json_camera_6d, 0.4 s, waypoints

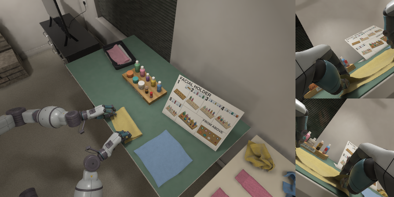R -135 238 1103, 56 0 83, 48 -81 -33, 1, tips 20 47 152, 30 66 154, 6 70 154. L -237 105 1205, 69 17 70, -61 66 44, 1, tips 21 -48 153, 30 -68 155, 6 -70 154. Base. Camera 1054, -1 -60 -80
{"right": {"position": [-0.135, 0.238, 1.103], "rotation": [-0.672, -0.584, 0.455, 0.484, -0.812, -0.326], "gripper": 0.001, "thumb": [0.020, 0.047, 0.152], "index": [0.030, 0.066, 0.154], "middle": [0.006, 0.070, 0.154]}, "left": {"position": [-0.237, 0.105, 1.205], "rotation": [0.389, 0.733, -0.558, -0.611, 0.659, 0.440], "gripper": 0.001, "thumb": [0.021, -0.048, 0.153], "index": [0.030, -0.068, 0.155], "middle": [0.006, -0.070, 0.154]}, "base": [0.000, 0.000, 0.000]}

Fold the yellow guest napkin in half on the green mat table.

{"right": {"position": [-0.135, 0.238, 1.103], "rotation": [-0.672, -0.584, 0.455, 0.484, -0.812, -0.327], "gripper": 0.028, "thumb": [0.021, 0.033, 0.153], "index": [0.030, 0.082, 0.154], "middle": [0.006, 0.082, 0.154]}, "left": {"position": [-0.237, 0.105, 1.205], "rotation": [0.388, 0.733, -0.558, -0.610, 0.659, 0.440], "gripper": 0.027, "thumb": [0.021, -0.034, 0.153], "index": [0.030, -0.082, 0.154], "middle": [0.006, -0.081, 0.154]}, "base": [0.000, 0.000, 0.000]}
